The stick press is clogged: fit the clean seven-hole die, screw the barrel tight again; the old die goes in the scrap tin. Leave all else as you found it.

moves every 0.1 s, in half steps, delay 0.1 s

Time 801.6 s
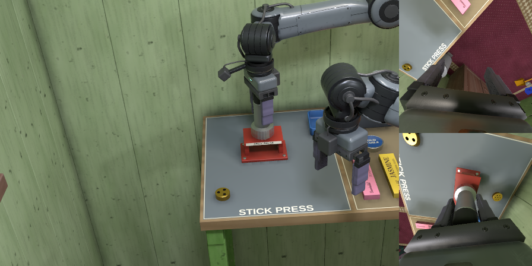C533 R522696558500600500469500595050e599635573 L553687480500600500554500416094e628657442

hold
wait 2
R500500500500548500500
R498500499500594500500e529528481
R501502498500608500500
R500500500502608501500
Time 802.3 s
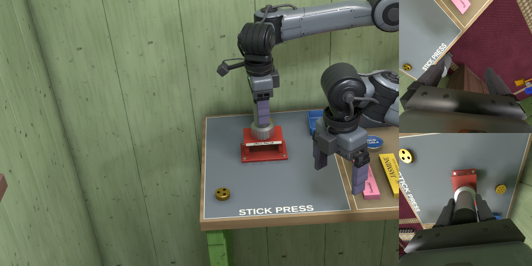C533 R522696558500600500504500600047e602637571 L553687481500600500554500416094e628657442

R499500502502608501500
R501500498500608500500
R501500498500608500500
R500500500502608501500
R500500500502606501500
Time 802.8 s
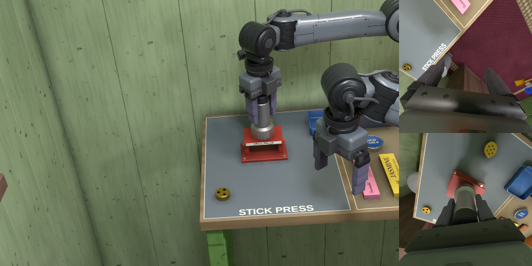C533 R522696557501600500589500546047e609643567 L553687480500600500554500416094e628657442

R500500500499608502500
R500500500499608502500
R500500500500608500500
R500500500500608500500
R499500502500608500500
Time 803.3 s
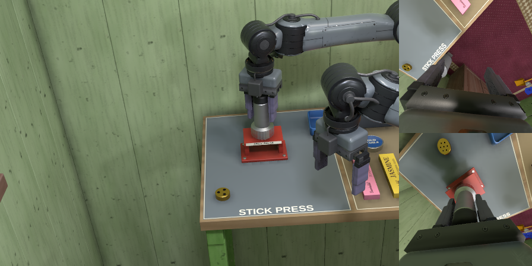C533 R522696557500600500585500447047e612645567 L553687480500600500554500416094e628657442

R499500502500608500500
R500500500500608500500
R500500500500608500500
R500500500500608500500
R500500500500608500500
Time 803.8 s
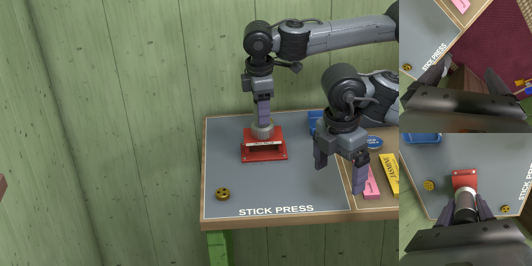C533 R522696558500600500497500400047e611645566 L553687480500600500554500416094e628657442

R500500500500608500500
R498498499500608500500
R500500500500608500500
R500500500500608500500
R500500500500608500500
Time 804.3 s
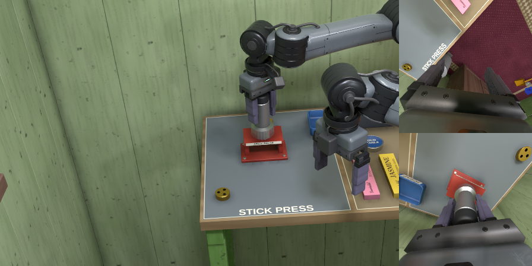C533 R522696558500600500412500453047e608642564 L553687480500600500554500416094e628657442

R498498499500608500500e470472476
R500500500500608500500
R501500498500608500500e485482486
R502500501500608500500e497494498
R502500501500608500500e500498500
